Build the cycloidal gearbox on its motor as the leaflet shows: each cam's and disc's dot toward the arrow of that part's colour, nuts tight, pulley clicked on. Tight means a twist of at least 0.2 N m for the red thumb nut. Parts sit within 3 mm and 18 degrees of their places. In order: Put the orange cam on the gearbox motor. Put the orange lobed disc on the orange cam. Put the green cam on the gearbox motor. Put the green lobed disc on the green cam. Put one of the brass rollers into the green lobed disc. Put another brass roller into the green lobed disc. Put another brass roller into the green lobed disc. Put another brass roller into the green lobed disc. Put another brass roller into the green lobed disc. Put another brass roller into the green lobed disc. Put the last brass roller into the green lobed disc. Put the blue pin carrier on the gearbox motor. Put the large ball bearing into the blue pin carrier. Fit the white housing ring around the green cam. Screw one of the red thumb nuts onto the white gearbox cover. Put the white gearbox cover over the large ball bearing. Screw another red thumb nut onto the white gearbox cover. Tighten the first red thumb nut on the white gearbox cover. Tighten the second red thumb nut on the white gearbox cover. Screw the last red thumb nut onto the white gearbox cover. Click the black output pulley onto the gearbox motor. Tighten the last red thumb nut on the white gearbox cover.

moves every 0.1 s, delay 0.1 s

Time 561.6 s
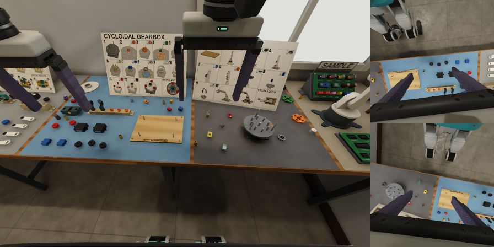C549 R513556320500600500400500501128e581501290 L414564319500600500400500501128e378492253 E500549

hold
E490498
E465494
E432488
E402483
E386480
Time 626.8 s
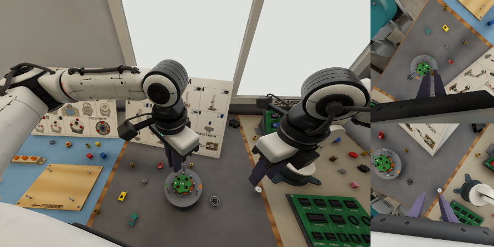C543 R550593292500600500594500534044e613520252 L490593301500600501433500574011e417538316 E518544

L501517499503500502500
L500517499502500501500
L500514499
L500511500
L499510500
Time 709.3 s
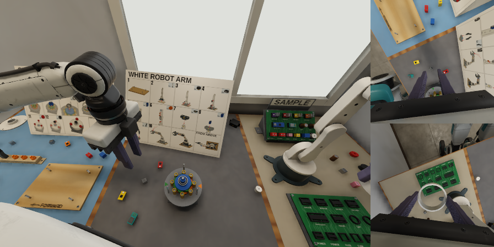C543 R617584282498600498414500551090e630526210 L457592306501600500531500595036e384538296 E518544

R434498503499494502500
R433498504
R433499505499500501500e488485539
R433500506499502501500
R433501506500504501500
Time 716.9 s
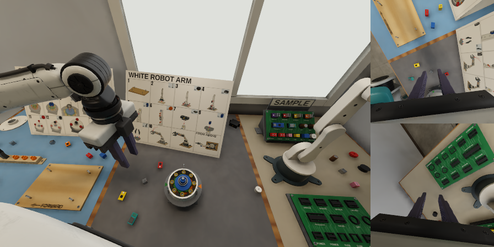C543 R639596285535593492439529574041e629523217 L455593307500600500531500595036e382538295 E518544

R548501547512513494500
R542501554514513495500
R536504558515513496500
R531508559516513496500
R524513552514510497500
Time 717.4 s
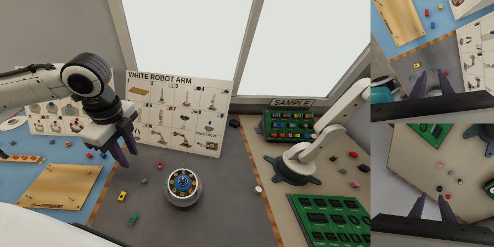C543 R664597311542591502462515591041e624526235 L455593307500600500531500595036e382538295 E518544

R517517541511507498500
R510519526507504498500
R504517514504502498500
R502509506
R501503502
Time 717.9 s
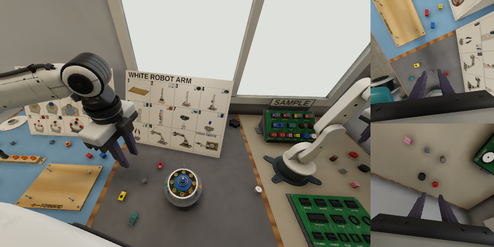C543 R672605329545589511475501597041e615534252 L455593307500600500531500595036e382538295 E518544

R500501501501500500500
hold
hold
R499507501
R498515502
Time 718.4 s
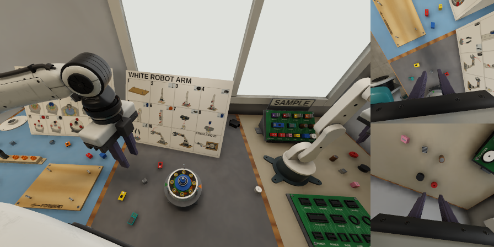C543 R672606329545588512475500597041e615535252 L455593307500600500531500595036e382538295 E518544

R498523502
R499526502
R500522500
R500515500500500500460
R500507500
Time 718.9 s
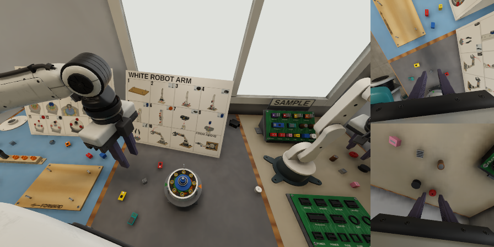C543 R671618330545588512475500597041e613541254 L455593307500600500531500595036e382538295 E518544

hold
hold
hold
hold
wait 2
R500492500 L505496498
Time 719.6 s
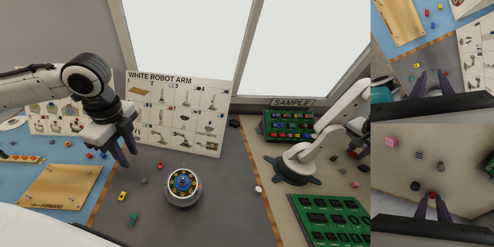C543 R671619330545588512475500597024e612542255 L455593307500600500531500595036e382538295 E518544

R500483500 L512491497
R500470499 L521484495
R498460499499499500500 L529478493
R494452495498498501500e507471489 L537472492
R489450491497496502500e508468486 L541469491e543474527
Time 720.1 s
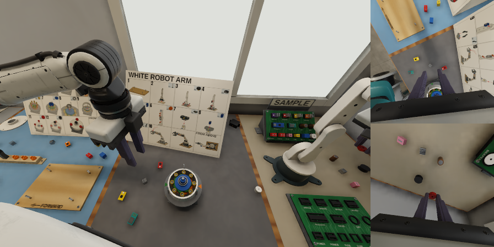C543 R671607330546588512474500597024e615535252 L464586305500600500531500595036e391536303 E518544

R482459484495494504500 L538471490e539466519
R474473478493491505500 L532475491e532467511
R464488470491487506500 L524482495e523479507
R456498462489484508500 L516489497e515489504
R452502457489480509500 L507495498e507497502
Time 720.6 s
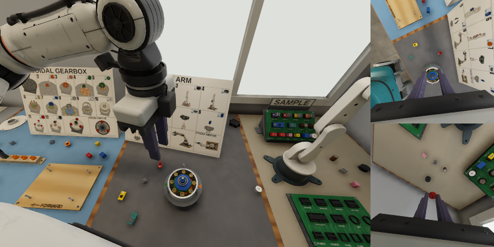C543 R659588320538592509460507591024e621522239 L482571301499600500531500595036e411521312 E518544

R450502454489478510500 Le501499500
R449501453490477510500
R448500454492476511500
R446499458493475512500
R445499462493476511500
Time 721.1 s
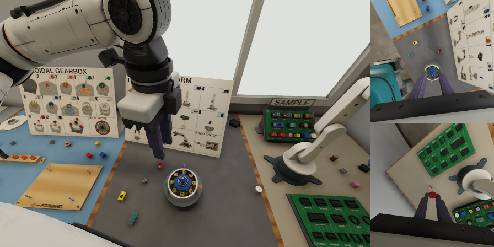C543 R632588295520598506425511565024e629522217 L484570300500600500531500595036e412520313 E518544

R448499471494480510500
R455500479495483509500
R466501485496488507500
R477501491498493505500
R489500496499496503500
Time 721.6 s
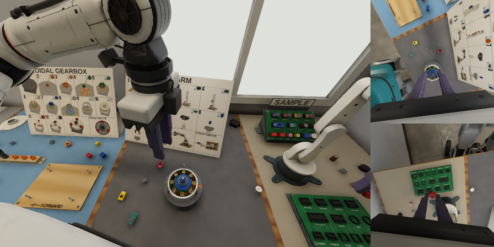C543 R607587281503600501406502534024e630524209 L484570300500600500531500595036e412520313 E518544

hold
hold
hold
B499500495
B496500485
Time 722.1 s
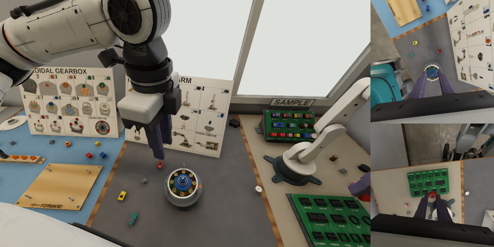C543 R604587280500600500405500531024e630524209 L484570300500600500531500595036e412520313 E518544

R500500500 B493500474
R500500499 L501499499 B490500464
R500500499 B488501455
B486501446
L500500500 B485501439
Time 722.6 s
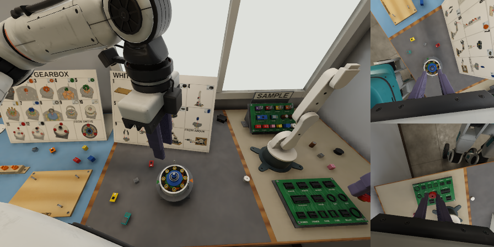C543 R604587280500600500405500531024e630524209 L484570300500600500531500595036e412520313 E518544

R501500499 B483501433
B481501428
B480501424
B480502423
L501500500 B480502422
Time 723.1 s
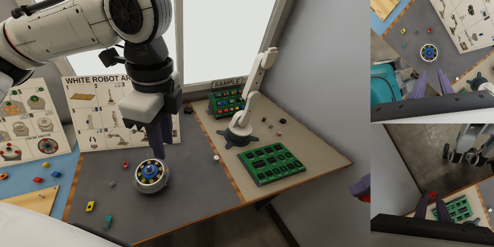C543 R604587280500600500405500531024e630524209 L485570300500600500531500595036e413520313 E518544

B481501423
L500500500 B481501426
B482501430
B483501435
B485501441
